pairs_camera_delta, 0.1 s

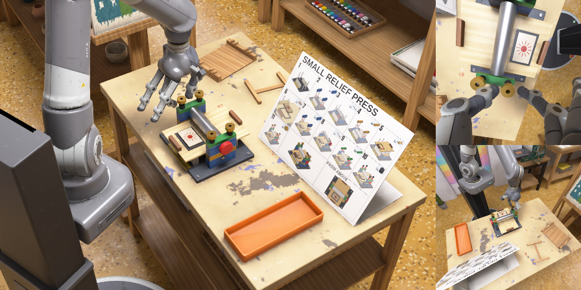R -107 -141 1766, 0 71 70, -75 46 -47, 34, tips 0 -30 175, 30 119 162, 0 28 178, -30 120 160. Base. Camera 1305, 0 -71 -71

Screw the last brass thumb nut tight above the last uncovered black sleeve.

position x=+0 y=+0 z=+0 rotation rx=+0.0 ry=-0.1 rz=-0.2 grip=+1 thumb thumb_x=+0 thumb_y=-1 thumb_z=+0 index index_x=+0 index_y=+5 index_z=-5 middle middle_x=+0 middle_y=+0 middle_z=+0 ring ring_x=+0 ring_y=+3 ring_z=-3 | base forward=+0 left=+0 turn_left=+0.0
